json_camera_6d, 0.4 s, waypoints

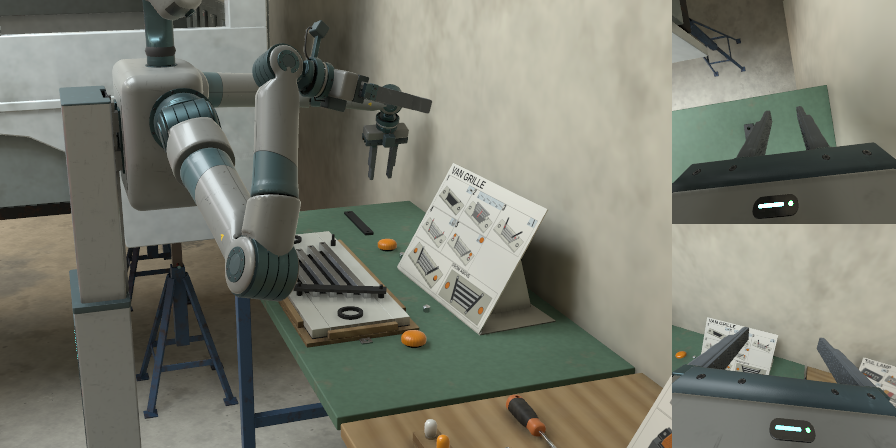R 124 -225 1635, 86 14 49, 46 23 -86, 128. L 135 -152 2725, -8 80 60, 96 -10 26, 47. Base. Camera 816, -1 -95 -32
{"right": {"position": [0.124, -0.225, 1.635], "rotation": [0.234, -0.963, -0.131, 0.458, 0.228, -0.859], "gripper": 0.128}, "left": {"position": [0.135, -0.152, 2.725], "rotation": [-0.265, -0.595, 0.759, 0.961, -0.095, 0.261], "gripper": 0.047}, "base": [0.000, 0.000, 0.000]}

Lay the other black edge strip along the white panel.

{"right": {"position": [0.121, -0.226, 1.634], "rotation": [0.233, -0.964, -0.130, 0.458, 0.227, -0.859], "gripper": 0.128}, "left": {"position": [0.133, -0.154, 2.724], "rotation": [-0.266, -0.595, 0.758, 0.961, -0.097, 0.261], "gripper": 0.047}, "base": [-0.045, -0.050, 0.000]}
